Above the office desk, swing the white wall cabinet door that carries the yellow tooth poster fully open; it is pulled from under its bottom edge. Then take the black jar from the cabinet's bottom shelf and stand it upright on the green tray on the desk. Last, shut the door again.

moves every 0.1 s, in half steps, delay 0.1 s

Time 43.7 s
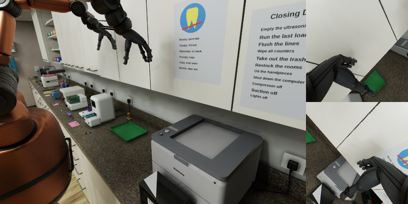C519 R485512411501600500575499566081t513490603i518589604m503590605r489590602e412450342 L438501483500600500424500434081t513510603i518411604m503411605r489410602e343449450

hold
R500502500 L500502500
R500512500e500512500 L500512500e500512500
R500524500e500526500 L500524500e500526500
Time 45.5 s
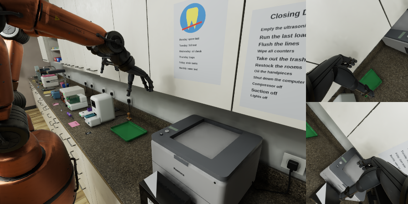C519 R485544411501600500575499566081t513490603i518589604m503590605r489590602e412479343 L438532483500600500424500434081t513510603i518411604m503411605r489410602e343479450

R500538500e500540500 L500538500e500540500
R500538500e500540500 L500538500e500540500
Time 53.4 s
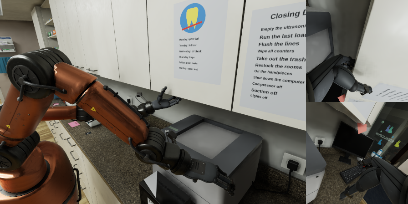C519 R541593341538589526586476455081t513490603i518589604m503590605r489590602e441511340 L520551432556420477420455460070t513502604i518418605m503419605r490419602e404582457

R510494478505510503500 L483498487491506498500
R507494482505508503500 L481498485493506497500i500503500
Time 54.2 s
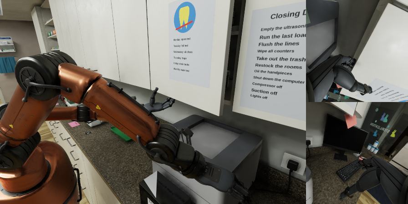C519 R546589333537588531580487442081t513490603i518589604m503590605r489590602e443513341 L510551425550415485415454476073t513502604i519418605m504415605r489417602e400586463

R512456522518502501500 L414492477484520499500i499505500e463510552
R511456535518498501500 L410492488486522499500m500506500r501503501e458496559
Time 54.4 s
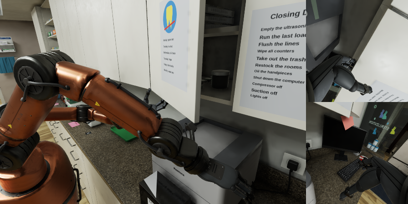C519 R548583334536586537579493440081t513490603i518589604m503590605r489590602e442512341 L499550421549414487413452487071t513502604i518419605m503419605r489417601e395588470

R509456545520494498500 L410494499488522500500e452498560
R507458548518492497500 L416496508490520502500m501499500r500501500e447512555
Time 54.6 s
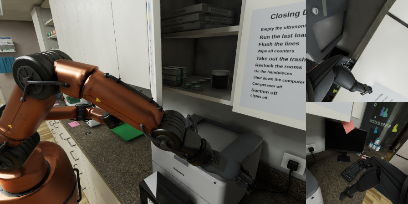C519 R549580338535584542580496440081t513490603i518589604m503590605r489590602e442512341 L492550420548413487413452495068t513502604i517420605m502422605r490419602e392588473

R507464548517490495500 L425498512492518501500m501496500r500499500e446510551
R509468545517490493500 L432498519494516501500i500502501e446506547
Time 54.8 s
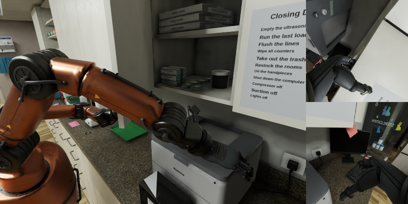C519 R550575343535580549582500442081t513490603i518589604m503590605r489590602e441512340 L483550421548413487413451504067t513502604i517421605m503423605r490420602e387589480

R510470541515492493500 L439498522496514501500i500501501
R509474539513492493500 L445500523496512501500i500498500
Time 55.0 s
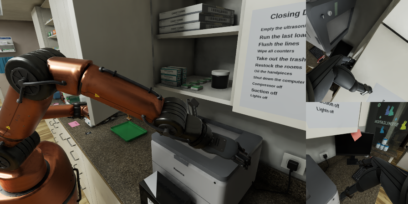C519 R551571349535576555584501445081t513490603i518589604m503590605r489590602e441512339 L475550423548413486414450510068t513502604i517422605m503420605r490419602e381589485

R507478537511492492500 L452500525498510498500i500497500
R506482533511494492500 L460500526498508498500
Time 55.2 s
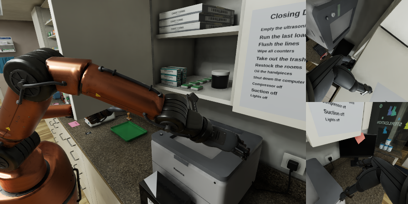C519 R552568354535571561586502449081t513490603i518589604m503590605r489590602e441512337 L467550426548413485415450516069t513502604i517422606m504420605r490419602e372591491

R506484529509494494500 L464500525498506500500
R507486525509494494500 L470500522500504500500
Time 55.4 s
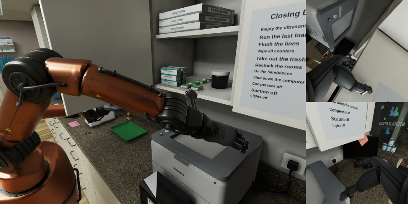C519 R553566357536569564587501450081t513490603i518589604m503590605r489590602e441513337 L464550428547413485415451518070t513502604i517420606m504420605r490419602e369591492

R506488521507496495500 L475500519500504498500
R503490516505498495500 L479498516
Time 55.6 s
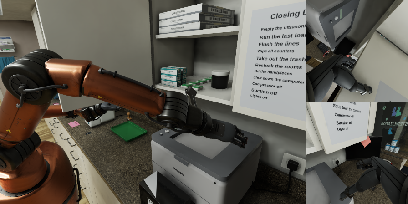C519 R553564360535566567588501452081t513490603i518589604m503590605r489590602e441513336 L461550431547413484415450520070t513502604i517419606m504420605r490419602e365592494

R500492512504498497500 L484498511500502500500
R501494506502498498500 L491500506500502500500
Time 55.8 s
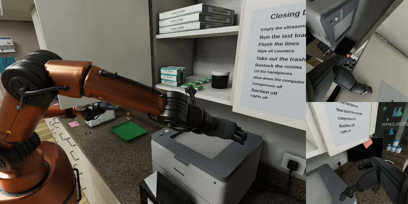C519 R554563362536564568588500453081t513490603i518589604m503590605r489590602e441514335 L458550433546413484415451521070t513502604i517419606m504420605r490419602e362593495

hold
R500500500
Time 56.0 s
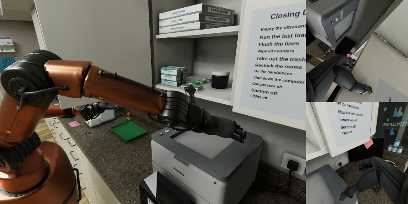C519 R554563363536563569589500454081t513490603i518589604m503590605r489590602e441514335 L457550433546413484416451521070t513502604i517419606m504420605r490419602e360593496

hold
L500502500
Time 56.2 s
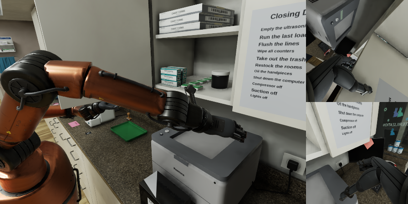C519 R554563363536563569589500454081t513490603i518589604m503590605r489590602e441514335 L457550433546413484415451521070t513502604i517419606m504420605r490419602e360593496

R498498502502500500500 L500518498
R500494510504500497500 L499534496t500506500i500495500m500494501r500494500
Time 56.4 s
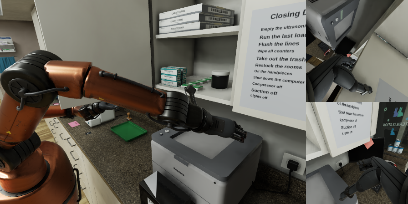C519 R554563363536563569589500454081t513490603i518589604m503590605r489590602e441514335 L457550433546413483415451521070t513502604i517419606m504420605r490419602e360593496

R501484528506502491500 L501528496t500508499i500491499m500491501r500491500
R501470551510504486500 L502516498t500507499m500492500r500493500
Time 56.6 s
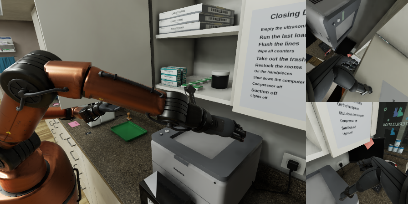C519 R554562364537562570589499454081t513490603i518589604m503590605r489590602e441514335 L457554433546413483415451522073t513503604i517418606m504418605r490418602e360597495

R497456570513508481500 Lr500496500
R489444581514510479500 L498500500498500500500
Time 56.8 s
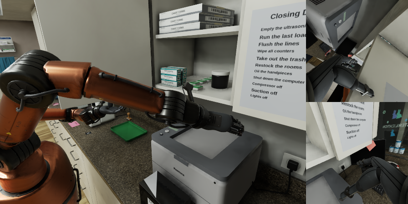C519 R554559369541557571588497452081t513490603i518589604m503590605r489590602e441514334 L458556433546413483415451521081t513509604i517412605m504412606r490411602e360599494

R479436581512514479500
R472432579513516481500
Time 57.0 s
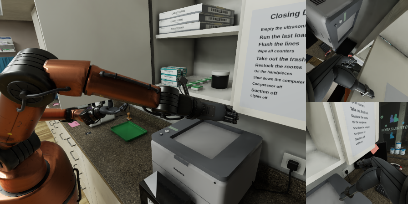C519 R554553378548549573585492449081t513490603i518589604m503590605r489590602e440513334 L458556433546413484416451522081t513510603i517411604m504411605r490410602e360600494

R480440577514514485500
R496454574512514490500
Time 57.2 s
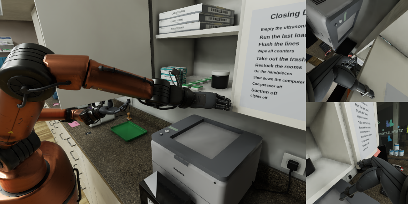C519 R551545387556542571581489443081t513490603i518589604m503590605r489590602e438510336 L457556433546413484416451522081t513510603i517411604m503410605r490410602e360600494

R514470575511514496500
R531484576510512500500
